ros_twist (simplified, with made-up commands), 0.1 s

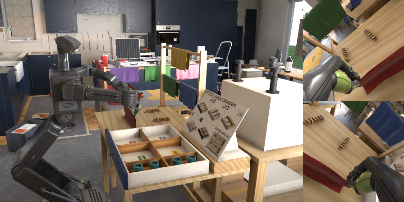R 461 -48 118, -2 0 -100, 100 -7 -2, 0, tips 15 37 124, 25 49 125, 6 49 125, -10 43 56, -22 42 51. L 469 202 116, -2 0 -100, -100 7 2, 0, tips 15 -33 125, 24 -46 124, 7 -48 126, -10 -43 56, -22 -41 51. Base. Camera -87 -1713 717, 36 89 -28, 93 -37 0

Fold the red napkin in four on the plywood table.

right_twist: {linear: {x: 0.059, y: -0.002, z: -0.064}, angular: {x: 0.05, y: 0.17, z: -0.01}}
right_gripper: {position: 0.000}
right_thumb: {thumb_x: 0.000, thumb_y: 0.000, thumb_z: 0.000}
right_index: {index_x: 0.000, index_y: 0.000, index_z: 0.000}
right_middle: {middle_x: 0.000, middle_y: 0.000, middle_z: 0.000}
right_ring: {ring_x: 0.000, ring_y: 0.000, ring_z: 0.000}
right_little: {little_x: 0.000, little_y: 0.000, little_z: 0.000}
left_twist: {linear: {x: 0.056, y: -0.004, z: -0.058}, angular: {x: 0.04, y: 0.16, z: 0.00}}
left_gripper: {position: 0.000}
left_thumb: {thumb_x: 0.000, thumb_y: 0.000, thumb_z: 0.000}
left_index: {index_x: 0.000, index_y: 0.000, index_z: 0.000}
left_middle: {middle_x: 0.000, middle_y: 0.000, middle_z: 0.000}
left_ring: {ring_x: 0.000, ring_y: 0.000, ring_z: 0.000}
left_little: {little_x: 0.000, little_y: 0.000, little_z: 0.000}
cmd_vel: {linear: {x: 0.000, y: 0.000}, angular: {z: 0.00}}
